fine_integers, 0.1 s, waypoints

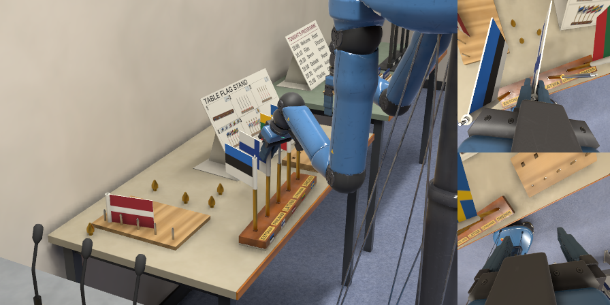R 519 -373 1033, 0 0 -100, 0 -100 0, 94. L 474 66 1008, 48 -9 -87, -19 -98 0, 14. Base. Camera -774 1552 1865, 63 -66 -40, -73 -69 -1
51863,-37315,103307,31407,-3,33,9400,47352,6607,100814,29802,-2927,7787,1442,0,0,0

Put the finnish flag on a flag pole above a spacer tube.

51845,-37302,103304,31406,-2,37,9400,47399,6613,100633,29673,-3026,7897,21,73,-22,1
